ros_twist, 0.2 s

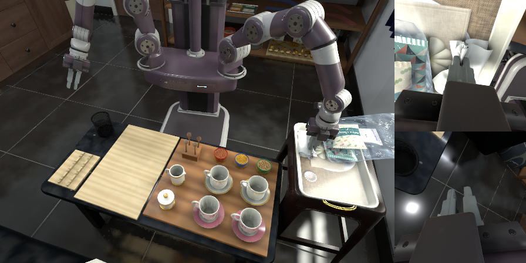R 271 -478 225, 55 -23 -80, 46 -71 53, 15. L 333 539 118, 0 0 -100, -6 -100 0, 4. Base. Camera 989 219 822, -67 -14 -73, -19 98 -1

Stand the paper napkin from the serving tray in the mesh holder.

right_twist: {linear: {x: 0.000, y: 0.000, z: 0.000}, angular: {x: 0.00, y: 0.00, z: 0.00}}
right_gripper: {position: 0.015}
left_twist: {linear: {x: -0.001, y: -0.012, z: 0.170}, angular: {x: 0.00, y: 0.00, z: 0.00}}
left_gripper: {position: 0.003}
cmd_vel: {linear: {x: 0.000, y: 0.000}, angular: {z: 0.00}}
